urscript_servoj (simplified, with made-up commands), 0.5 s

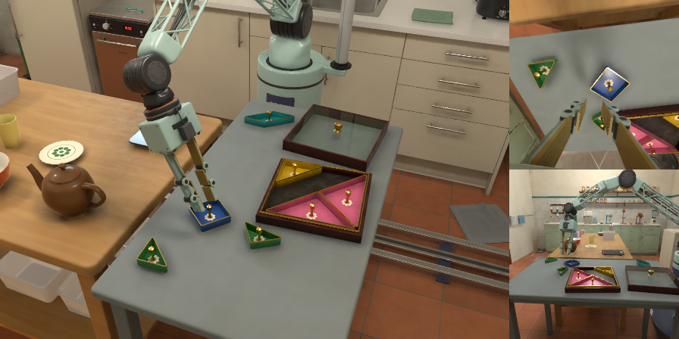R joints 3 52 70 28 59 85, 1015 87 112, 7 40 -91, -98 22 3, 40. Torso joints 52. Camera 1854 556 892, -75 -29 -59, -37 93 1
servoj([0.0514, 0.9046, 1.2133, 0.4945, 1.0306, 1.4875])
rq_move(197)
set_torso([0.052])

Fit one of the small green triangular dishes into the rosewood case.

servoj([0.0731, 1.0151, 0.9661, 0.4080, 0.9606, 1.9728])
